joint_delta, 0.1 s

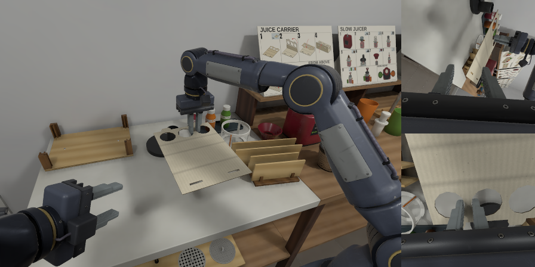R joints -22 55 -10 44 -11 87 25, 618 -84 169, 0 -1 -100, 14 99 -1, 14. L joints 53 2 25 117 50 63 157, 410 226 213, 44 -76 -47, 32 -36 88, 46. Torso joints 479. Base. Camera 91 246 569, 69 -46 -56, -53 -84 5

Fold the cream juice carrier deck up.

R474492517492492537447486 L485517511512526466490500 B500500500
